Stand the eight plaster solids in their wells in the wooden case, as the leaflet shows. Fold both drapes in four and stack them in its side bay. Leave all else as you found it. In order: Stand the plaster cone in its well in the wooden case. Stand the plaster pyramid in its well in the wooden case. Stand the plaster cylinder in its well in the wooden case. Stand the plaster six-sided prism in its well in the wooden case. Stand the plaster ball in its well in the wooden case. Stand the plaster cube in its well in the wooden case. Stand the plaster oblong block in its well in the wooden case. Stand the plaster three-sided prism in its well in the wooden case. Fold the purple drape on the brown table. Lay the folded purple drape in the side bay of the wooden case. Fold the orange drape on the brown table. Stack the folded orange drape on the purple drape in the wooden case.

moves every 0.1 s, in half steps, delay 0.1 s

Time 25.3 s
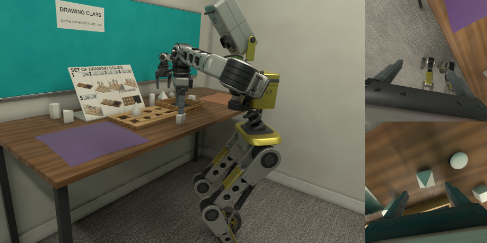C518 R473581706500600500576500565089e539527677 L501561491500600500490500600110e540518432

R500576500
R499576499
R500562500
R500542500
R500520500
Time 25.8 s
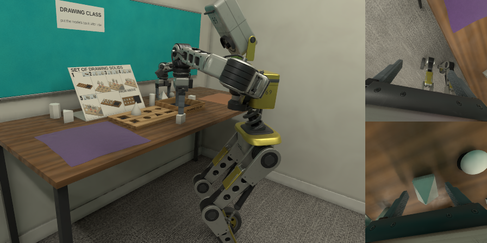C518 R473599706501600500576499565089e537531677 L501561491500600500490500600110e540518432

hold
hold
R500500500500498500460
R500500500500498500460
R500500500500500500460
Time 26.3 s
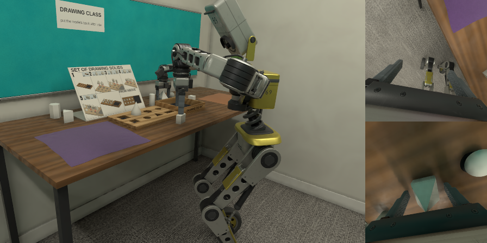C518 R473601706500600500576499565068e537532677 L501561491500600500490500600110e540518432

R500500500500500500490
R500494500500500500490
R500472500500500500490
R499446499
R500420494
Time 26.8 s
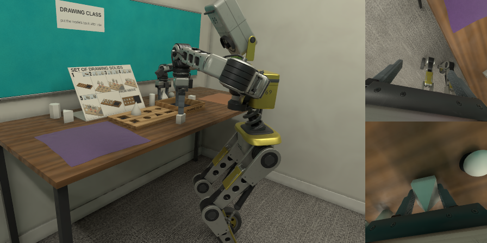C518 R473599706500600500576499565053e538531677 L501561491500600500490500600110e540518432

R497406489
R486412462
R475430436500498500500e496476496
R469452416500496500500
R466468408500496500500
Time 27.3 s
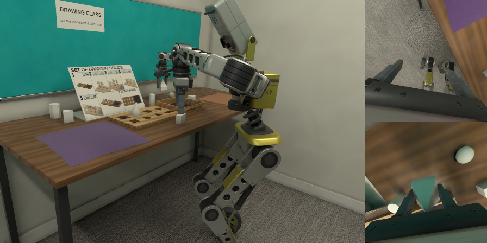C518 R470577698500600501576500566053e539527677 L501561491500600500490500600110e540518432

R466476405500496500500
R465478403499496499500
R465480403
R465482403500496500500
R465484403499496501500e463476476
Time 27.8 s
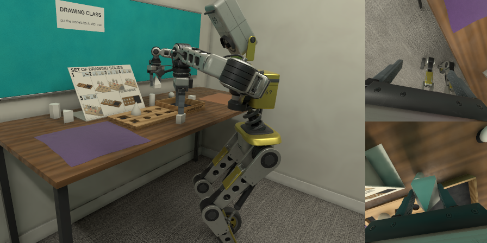C518 R461570672501600501573499568053e532522674 L501561491500600500490500600110e540518432

R465486403499496501500e458474472
R465488403500496500500e457478467
R463494402500496500500e451482462
R463498402e448484456
R465502403497496500500e451486453
